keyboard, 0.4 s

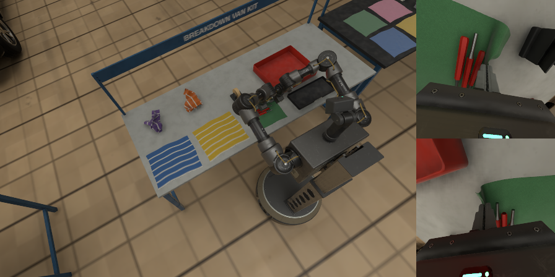R 351 1365 983, -15 96 22, 46 26 -85, 2. L 240 1365 928, -10 96 26, -46 -28 84, 2. Base. Camera 1407, -8 89 45, 100 9 0

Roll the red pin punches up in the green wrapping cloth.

R> d6 s11 i6 q1 j4 z3 L> d6 f1 s11 i7 j3 z3
